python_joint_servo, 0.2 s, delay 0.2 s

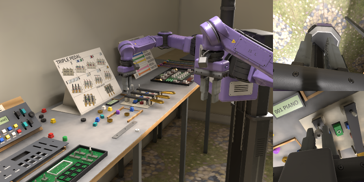R joints 95 73 82 115 57 106 -119, 450 -315 85, 0 0 -100, -79 -61 0, 17. L joints 102 103 111 123 1 -164 -44, 309 441 264, 0 0 -100, 61 -79 0, 27. Torso joints 690. Base. Camera 736 1379 597, -19 -94 -30, -98 20 0
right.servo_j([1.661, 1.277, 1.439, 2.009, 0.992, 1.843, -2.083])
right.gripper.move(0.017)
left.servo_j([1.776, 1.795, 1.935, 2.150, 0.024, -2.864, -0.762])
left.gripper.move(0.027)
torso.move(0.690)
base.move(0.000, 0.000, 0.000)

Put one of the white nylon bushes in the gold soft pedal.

right.servo_j([1.653, 1.276, 1.435, 2.008, 0.991, 1.830, -2.076])
right.gripper.move(0.012)
